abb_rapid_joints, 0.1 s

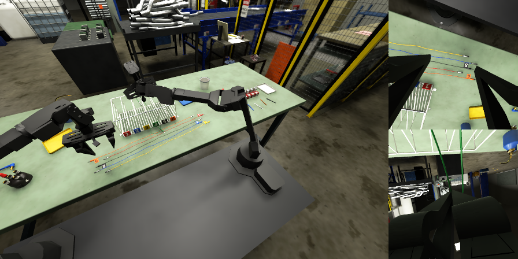R joints 51 26 62 -57 41 57, 548 -38 288, 91 25 -34, -30 95 -10, 0. L joints 54 6 82 0 93 57, 285 156 208, -2 2 -100, -5 100 2, 66. Camera -137 -35 654, 59 -30 -75, -45 -89 0
T_ROB_R: MoveAbsJ [51.5,26.5,62.4,-57.1,41.2,57.3], vmax, fine, tool0;
T_ROB_R: g_MoveTo 0.0;
T_ROB_L: MoveAbsJ [54.2,6.1,82.0,0.3,93.3,56.9], vmax, fine, tool0;
T_ROB_L: g_MoveTo 66.0;

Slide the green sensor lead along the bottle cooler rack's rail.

T_ROB_R: MoveAbsJ [52.5,31.3,54.8,-52.8,40.4,53.7], vmax, fine, tool0;
